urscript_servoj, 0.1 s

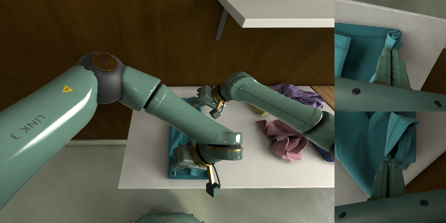R joints 65 43 -63 102 88 -68 75, 563 -115 822, 30 53 -79, 1 83 56, 2. L joints 103 -18 -116 94 -116 111 -106, 315 -28 794, 0 49 -87, 0 87 49, 2. Torso joints 237. Base. Head 0 52. Camera 185 0 1264, 61 0 -79, 0 -100 0
servoj([1.1270, 0.7488, -1.0943, 1.7861, 1.5423, -1.1840, 1.3049]) # right
rq_move(250) # right
servoj([1.7984, -0.3171, -2.0314, 1.6380, -2.0297, 1.9316, -1.8506]) # left
rq_move(249) # left
set_torso([0.237])
set_base([0.000, 0.000, 0.0000])
set_head([0.0012, 0.9087])

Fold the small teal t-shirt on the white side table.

servoj([1.0655, 0.7683, -1.0682, 1.7563, 1.5595, -1.0978, 1.1993]) # right
rq_move(242) # right
servoj([1.7844, -0.3557, -2.0504, 1.5833, -2.0318, 1.9734, -1.8885]) # left
rq_move(255) # left
set_base([0.000, 0.000, -0.0002])
